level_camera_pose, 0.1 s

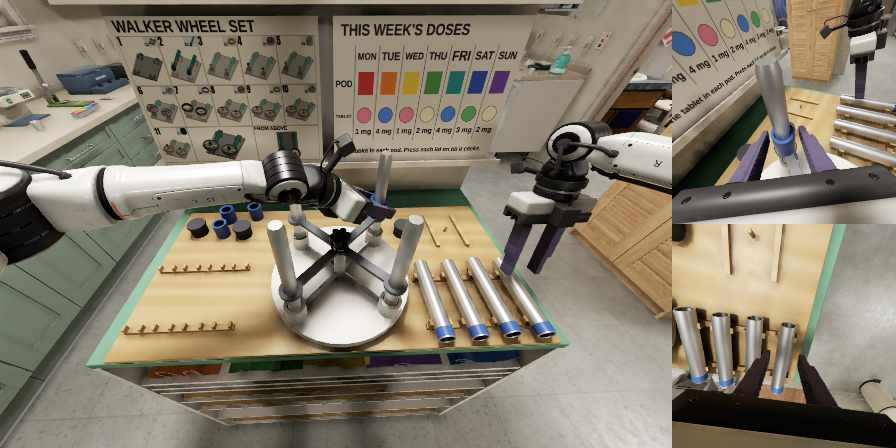R 398 421 304, 2 97 -26, 100 0 5, 50. L 100 344 419, 68 58 45, 55 0 -83, 53. Base. Head -3 44. Camera 499, 0 69 72, 100 0 0
R600605326502597474600500505050 L525586355568558545555500417053 B500500500 E500500

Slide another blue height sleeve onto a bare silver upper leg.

R599605326 L524585354 E500499
